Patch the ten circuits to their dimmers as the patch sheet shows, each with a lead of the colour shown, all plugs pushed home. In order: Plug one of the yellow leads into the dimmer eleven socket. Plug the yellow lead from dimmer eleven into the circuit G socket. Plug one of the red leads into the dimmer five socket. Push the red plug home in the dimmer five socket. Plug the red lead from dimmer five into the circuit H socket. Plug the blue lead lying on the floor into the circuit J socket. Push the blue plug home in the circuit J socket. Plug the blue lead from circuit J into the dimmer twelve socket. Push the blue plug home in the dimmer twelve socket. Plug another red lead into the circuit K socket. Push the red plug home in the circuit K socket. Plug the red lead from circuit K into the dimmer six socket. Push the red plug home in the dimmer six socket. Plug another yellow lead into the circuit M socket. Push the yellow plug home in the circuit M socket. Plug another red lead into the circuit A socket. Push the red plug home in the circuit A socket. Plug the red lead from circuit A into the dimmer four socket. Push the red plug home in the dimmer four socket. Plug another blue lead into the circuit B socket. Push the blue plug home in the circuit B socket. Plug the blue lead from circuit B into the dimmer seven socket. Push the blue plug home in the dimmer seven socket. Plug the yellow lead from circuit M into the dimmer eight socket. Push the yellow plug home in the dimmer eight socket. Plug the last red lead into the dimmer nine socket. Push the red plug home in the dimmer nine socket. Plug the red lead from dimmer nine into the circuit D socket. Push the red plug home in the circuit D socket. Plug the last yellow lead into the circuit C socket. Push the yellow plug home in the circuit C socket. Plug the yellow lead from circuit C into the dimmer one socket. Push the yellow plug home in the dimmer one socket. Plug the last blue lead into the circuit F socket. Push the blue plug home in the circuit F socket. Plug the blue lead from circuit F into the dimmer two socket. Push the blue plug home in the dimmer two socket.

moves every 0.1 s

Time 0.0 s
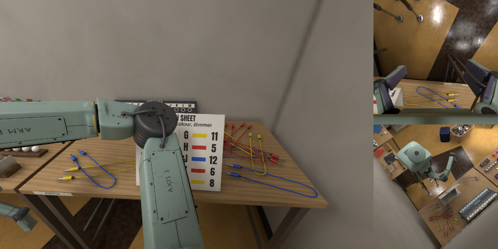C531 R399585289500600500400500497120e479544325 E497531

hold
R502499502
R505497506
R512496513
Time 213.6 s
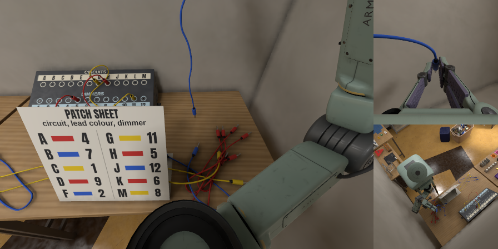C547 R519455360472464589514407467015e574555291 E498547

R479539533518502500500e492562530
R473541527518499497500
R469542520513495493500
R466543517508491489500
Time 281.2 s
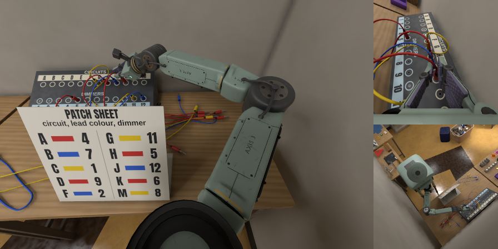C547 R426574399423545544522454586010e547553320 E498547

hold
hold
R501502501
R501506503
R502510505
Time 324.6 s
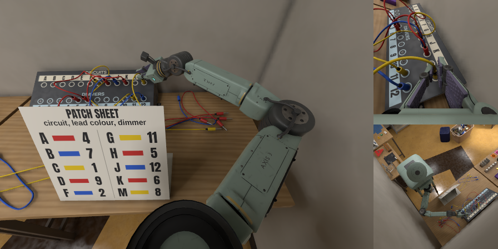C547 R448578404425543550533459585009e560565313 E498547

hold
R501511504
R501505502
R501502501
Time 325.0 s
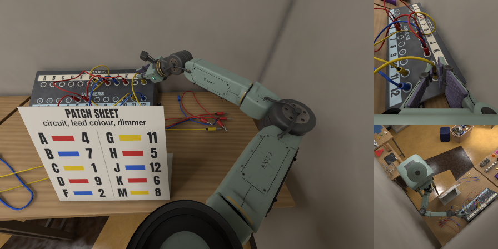C547 R448578403425544550533459585009e560564312 E498547

R501501501498500499518
R501500501
hold
hold
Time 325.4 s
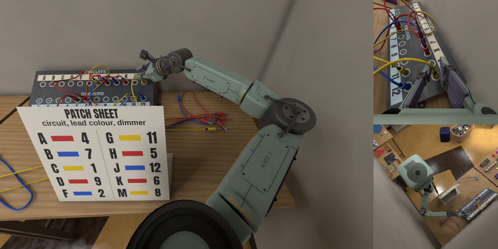C547 R449578403426546549532460586022e560563312 E498547

R500500500
hold
R500500499
R504498497500500499500
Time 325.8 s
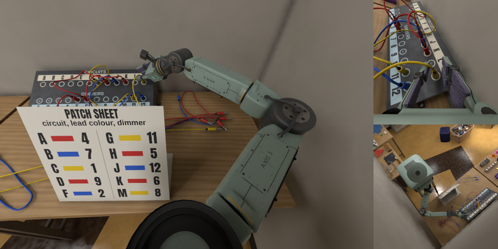C547 R449578403426546549532460586028e560563312 E498547

R509495495500501498500
R517489490499501497500
R523483485498501497500
R529475480494503497500
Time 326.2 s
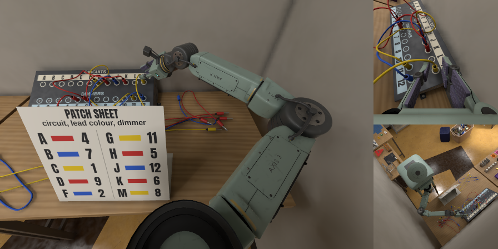C547 R455573399428549549532460586028e564559307 E498547

R532469477489504497500
R534470476483506494500
R535474478479507492500
R539480479477508493500
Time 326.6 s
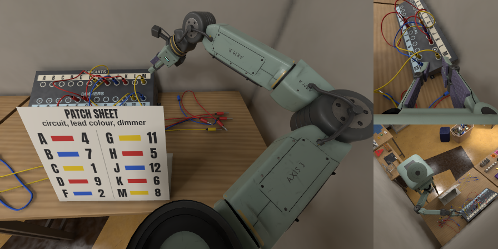C547 R470561388437565542538478590028e567546298 E498547

R542488481477509494500e500482489
R546496483477510494500e501491493
R546503485478510493500e501499498
R545510488479511490500e499501502
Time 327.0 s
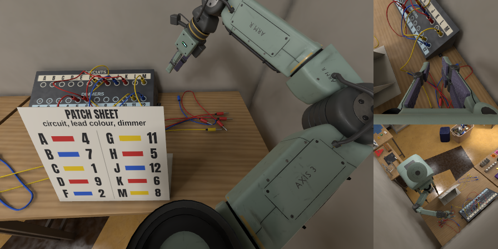C547 R489558380448581526550504586028e567542294 E498547

R543514491481511487500e496501506
R540518492482512485500e493495506
R538521493483514484500
R536523495485515485500
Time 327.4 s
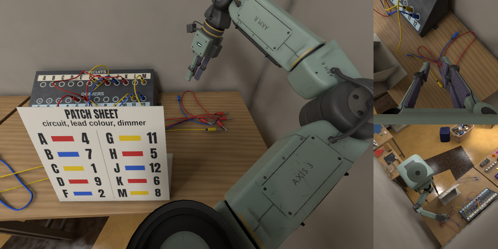C547 R507565376469595510567514573028e565540295 E498547

R537526495486517487500
R535530495488517487500
R534535496488517486500
R528537497489513485500
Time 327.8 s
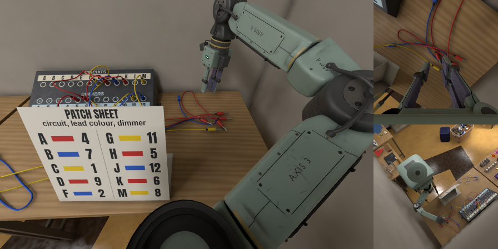C547 R521576374487599498584512553028e564537295 E498547

R525541498489510482500
R518537498490504481500
R512530499491499481500
R506522499493497483500
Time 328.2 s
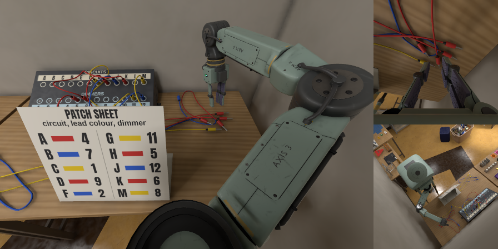C547 R531594373515597480590495543028e559538303 E498547

R503516500495497486500
R502510500496498490500
R501507500498499494500
R500504500499499497500
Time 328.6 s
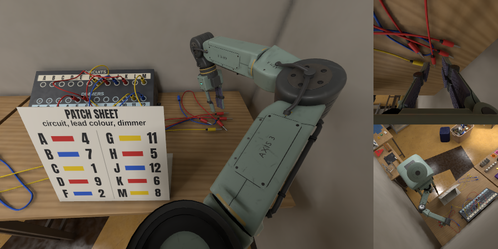C547 R532600373530592475587484546028e554538308 E498547

hold
R500500500500500499500
hold
hold
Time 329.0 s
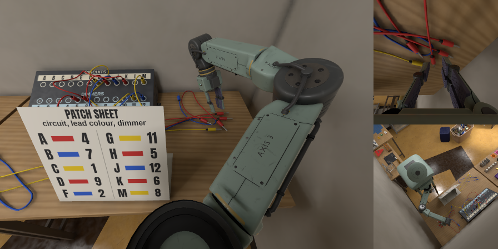C547 R532600373532591474587482547028e553538308 E498547

R499503496499499498491
R498506491497498495500
R498507490495498492500
R499507491494498489500
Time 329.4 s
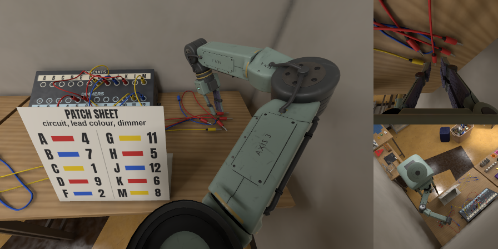C547 R532602370537589472585479549022e552538309 E498547

R501508492493497487500
R501509494493497488500
R502514494495498491500
R505519495497499494500
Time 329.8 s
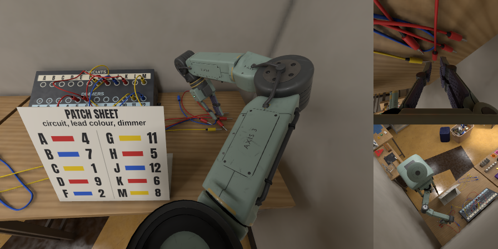C547 R532607367554576465578470555019e547539314 E498547

R506520497
R505518500
R503513501
R502507501
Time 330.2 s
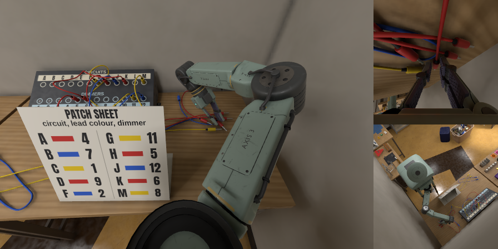C547 R534614366556575464577468555019e548543316 E498547

R501503500
hold
hold
R500500500500500500481
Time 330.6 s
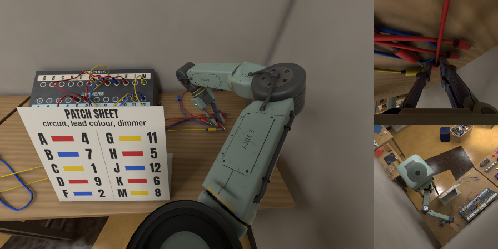C547 R535615366556575464577468555019e548543316 E498547

hold
hold
hold
hold
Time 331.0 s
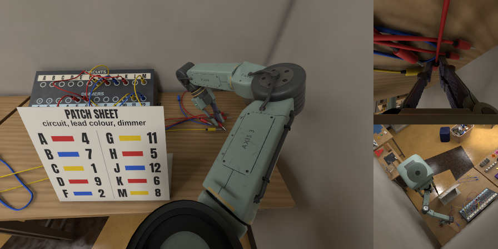C547 R535615366556575464577468555015e548543316 E498547

hold
hold
hold
hold
hold
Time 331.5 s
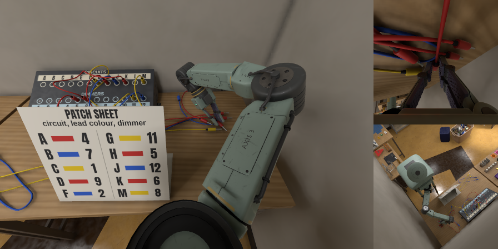C547 R535615366556575464577468555015e548543316 E498547

R500498500501500502500
R500496501502501505500
R500491501503504509500
R499486501505505514500
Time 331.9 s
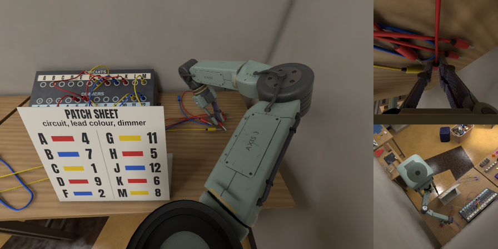C547 R534613366549580465581473553015e551542313 E498547

R498481501507505518500
R497474502509505522500
R497468504510504523500
R496464505510501522500
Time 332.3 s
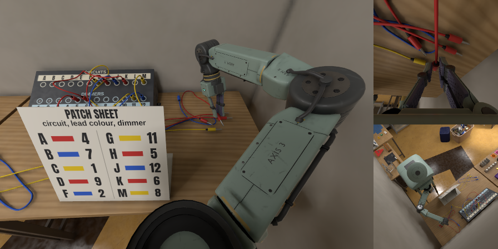C547 R533602367521595475589492544015e560539302 E498547

R495459506510497521500
R494456507510494518500
R492455507509492516500
R491456507509491515500
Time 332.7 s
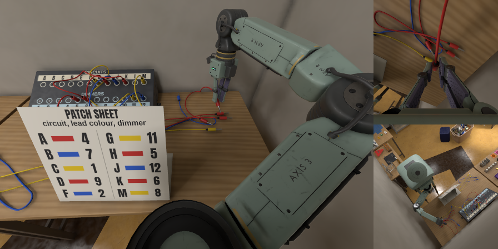C547 R530583370494599491585510552015e566537293 E498547

R491456507510491514500
R491456508510491513500
R490456508511491512500
R489456507512492511500
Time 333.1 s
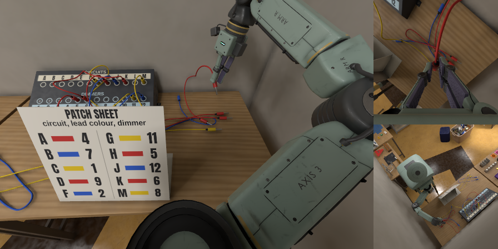C547 R526563374475597504574516565015e567537291 E498547

R489455507513493510500
R489455506514493509500
R489454506515495509500
R489454506516496509500
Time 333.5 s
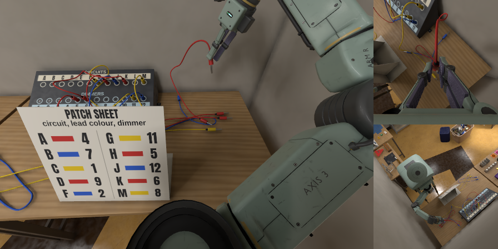C547 R522543376461589521565511575015e567535289 E498547

R489454506516497510500
R489455505516499511500e504504497
R489455505516500513500e505510502
R489455504515500514500e504509503
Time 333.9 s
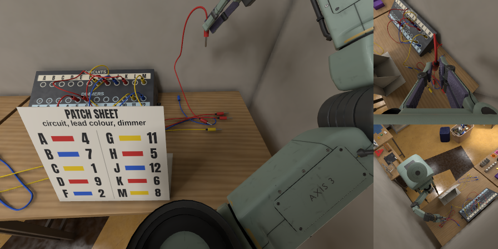C547 R517522379447574541562502578015e568536288 E498547

R490455504515500514500
R490455502515501514500
R490454501515501514500
R491454501515501513500
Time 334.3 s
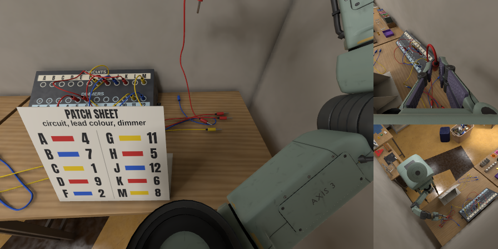C547 R512502380434551556563496578015e569538288 E498547

R491453500515502513500
R492453499515502512500
R493453498515502511500
R494453497515503511500
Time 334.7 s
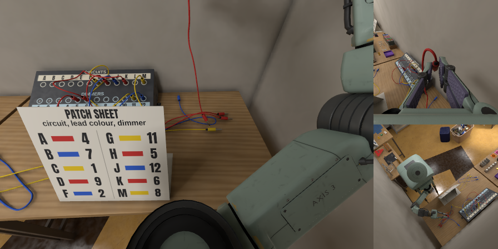C547 R509483380429528565566491575015e569538288 E498547

R494453495515503510500
R495453494514503509500
R496455494513503506500
R498458493511503504500
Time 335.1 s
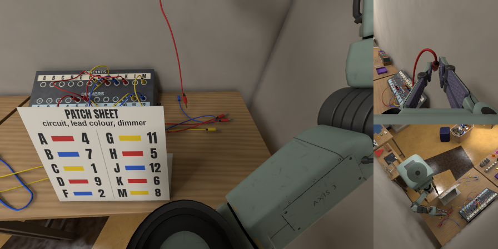C547 R507460377431502572571483569015e567535288 E498547

R499466494508503503500
R499474495506503501500
R499482496504502500500
R500488497503501500500
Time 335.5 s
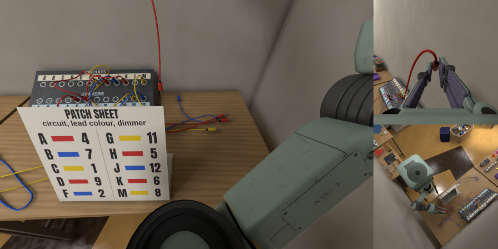C547 R506448375434494574574478564015e565530287 E498547

R500494499
R500497500
hold
hold
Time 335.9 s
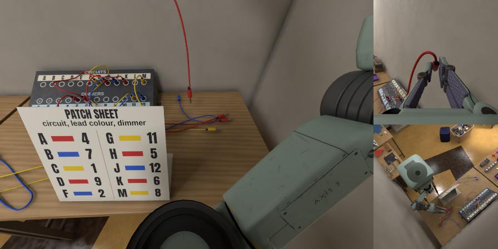C547 R506446374434492575574477563015e564529287 E498547

hold
hold
hold
hold
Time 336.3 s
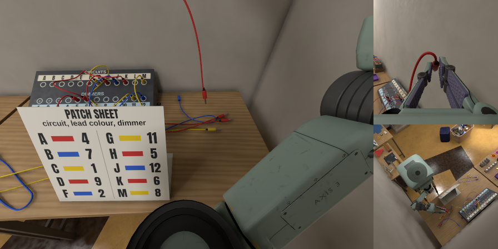C547 R506446374434492575574477563015e564529287 E498547

hold
hold
hold
hold
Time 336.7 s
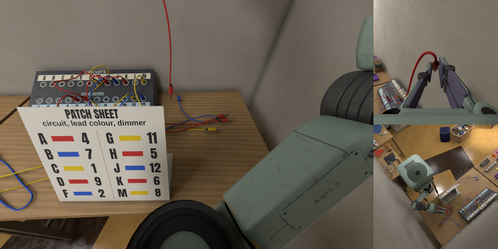C547 R506446374434493575574477563015e564529287 E498547

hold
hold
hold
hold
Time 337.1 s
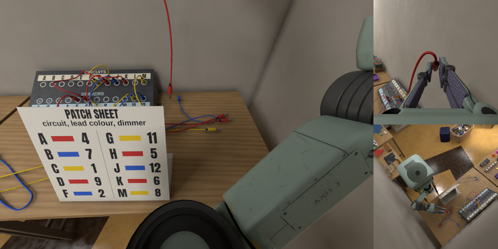C547 R506446374434493575574477563015e564529287 E498547

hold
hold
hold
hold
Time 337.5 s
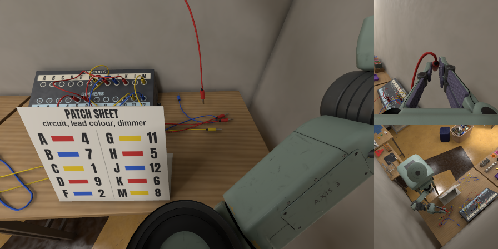C547 R506446374434493575574477563015e564529287 E498547

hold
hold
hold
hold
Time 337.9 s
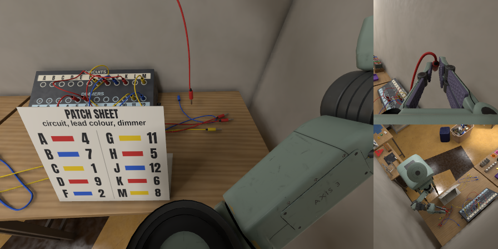C547 R506446374434493575574477563015e564529287 E498547

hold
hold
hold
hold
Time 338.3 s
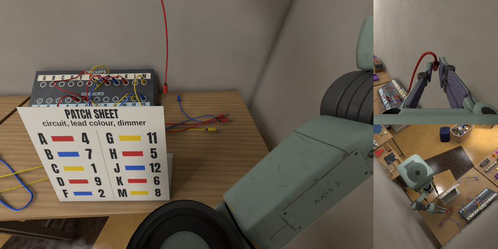C547 R506446374434493575574477563015e564529287 E498547

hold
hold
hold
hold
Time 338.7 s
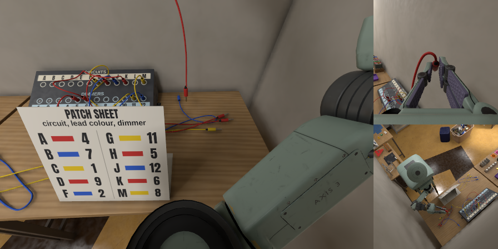C547 R506446374434493575574477563015e564529287 E498547

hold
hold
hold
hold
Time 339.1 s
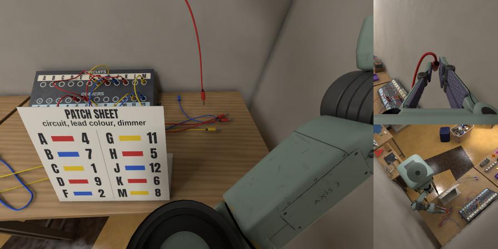C547 R506446374434493575574477563015e564529287 E498547

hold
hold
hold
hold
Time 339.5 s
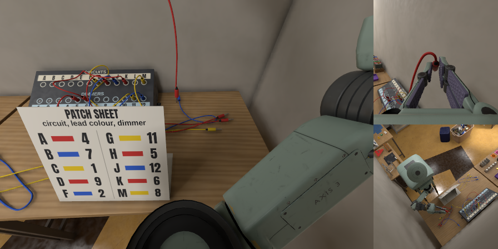C547 R506446374434493575574477563015e564529287 E498547

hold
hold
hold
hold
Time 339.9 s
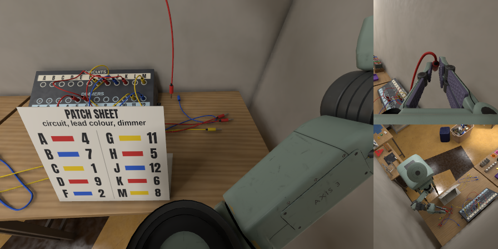C547 R506446374434493575574477563015e564529287 E498547

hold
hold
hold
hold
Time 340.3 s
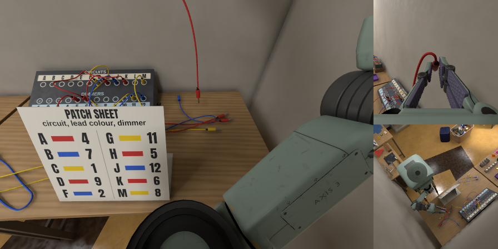C547 R506446374434493575574477563015e564529287 E498547

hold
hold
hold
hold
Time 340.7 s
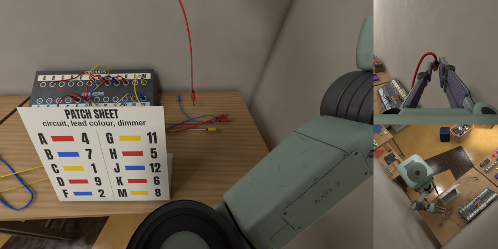C547 R506446374434493575574477563015e564529287 E498547

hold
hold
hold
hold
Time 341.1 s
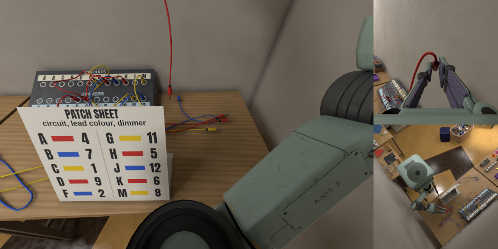C547 R506446374434493575574477563015e564529287 E498547

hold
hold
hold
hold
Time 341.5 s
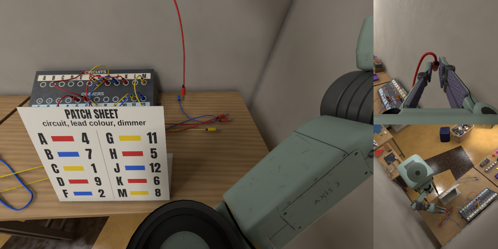C547 R506446374434493575574477563015e564529287 E498547

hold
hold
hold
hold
